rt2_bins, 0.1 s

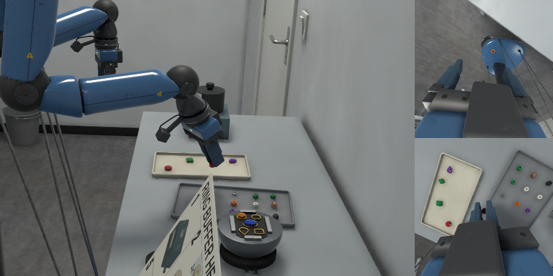R 426 -190 943, 44 12 -89, 25 -97 -1, 13. L 263 288 982, 0 0 -100, 0 -100 0, 94. Base. Camera -38 -1316 1486, 34 86 -37, 94 -35 5

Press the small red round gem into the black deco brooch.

0 128 110 132 128 128 117 254 128 128 128 128 128 128 0 128 128 128
